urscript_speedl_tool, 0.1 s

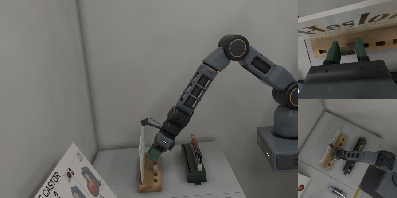R -34 513 1267, -61 79 2, 4 0 100, 38. Camera 602, -2 22 98, 100 10 0

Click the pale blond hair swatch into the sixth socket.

speedl(in_tool([0.000, 0.000, 0.000, 0.00, 0.00, 0.00]), a=5)
rq_move(255)
